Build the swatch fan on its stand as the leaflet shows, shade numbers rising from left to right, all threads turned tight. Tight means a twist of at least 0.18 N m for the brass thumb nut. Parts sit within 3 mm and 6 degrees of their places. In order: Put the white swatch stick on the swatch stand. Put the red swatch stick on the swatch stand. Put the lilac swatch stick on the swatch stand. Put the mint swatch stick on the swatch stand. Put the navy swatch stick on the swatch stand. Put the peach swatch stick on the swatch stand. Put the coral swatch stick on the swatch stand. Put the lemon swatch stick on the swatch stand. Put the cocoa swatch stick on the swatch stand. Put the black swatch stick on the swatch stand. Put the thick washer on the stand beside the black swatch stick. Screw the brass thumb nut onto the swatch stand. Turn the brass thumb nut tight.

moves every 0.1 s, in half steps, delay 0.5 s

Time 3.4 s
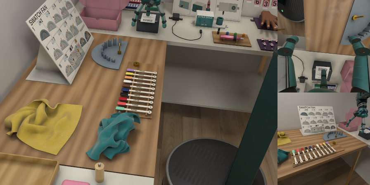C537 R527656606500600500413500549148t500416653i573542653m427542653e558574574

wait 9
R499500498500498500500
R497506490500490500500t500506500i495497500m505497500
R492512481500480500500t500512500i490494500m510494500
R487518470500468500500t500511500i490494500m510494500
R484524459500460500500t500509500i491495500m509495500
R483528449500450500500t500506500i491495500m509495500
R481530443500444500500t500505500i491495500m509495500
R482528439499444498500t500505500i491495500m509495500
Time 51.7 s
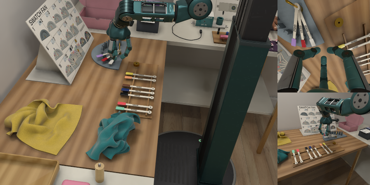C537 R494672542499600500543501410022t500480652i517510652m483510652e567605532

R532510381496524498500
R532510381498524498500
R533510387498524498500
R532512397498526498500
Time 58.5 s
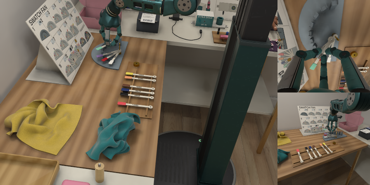C537 R482672572500600500578500437011t500485652i512507652m488507652e557604537

R498500500500502500500i498496499m502496499
R496500500500508500500i498496499m502496499
R494498501500514500500i498496499m501496499
R491498507500524500500i498496499m501496499
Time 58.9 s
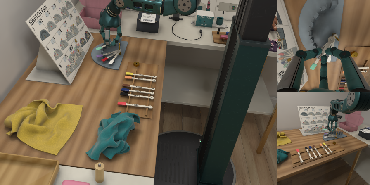C537 R482672572500600500578500437012t500485652i512507652m488507652e557604537

R491500513500534500500i498496498m501496498
R490500517500542500500i498496498m501496499
R492500521500546500500i499496498m501496499
R494500520500542500500i499496499m501496499
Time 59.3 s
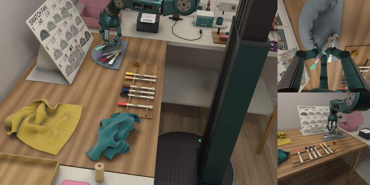C537 R482672572500600500574500433011t500485652i512507652m488507652e556604538

R498500516500534500500i499496499m502496499
R501500510500524500500i499496499m502496499
R499498506500514500500i498496498m502496498
R502500502500506498500i498496498m502496498
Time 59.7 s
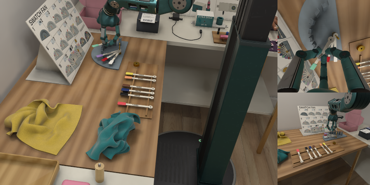C537 R480672575500600500555500416011t500485652i511507652m488507652e552603539

R500500500i498496498m501496498
Ri499496499m501496499
Ri499496499m501496499
Ri499496499m501496499
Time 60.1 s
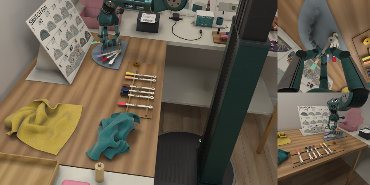C537 R480672578500600500534500406011t500485652i512507652m488507652e547602540

Ri499496499m502496499
Ri499496499m502496499
Ri499496499m502496499
Ri498496499m502496499
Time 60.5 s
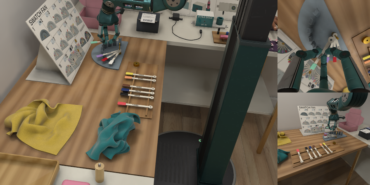C537 R480672579500600500533500405011t500485652i512507652m488507652e546602541

Ri498496498m501496498
R502500498i498496498m501496498
R511500491500502500500i499496498m501496498
R520502484i499496499m501496499
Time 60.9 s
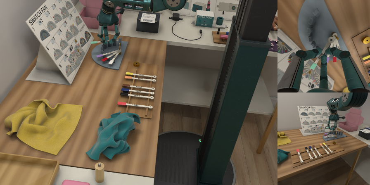C537 R480672579500600500533500406011t500485652i512507652m488507652e546602541

R517504486i499496499m501496499
R509504491i499496499m501496499
R505504494i498496499m502496499
R502504498i498496499m502496499
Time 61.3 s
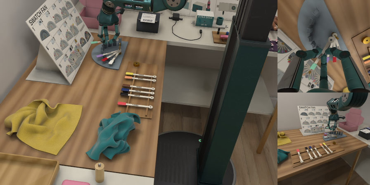C537 R480672578500600500533500405011t500485652i511507652m488507652e547602540

R500506502i499496499m502496499
R500508502i499496499m502496499
R500506500i499496498m502496498
R500506500i499496498m502496498
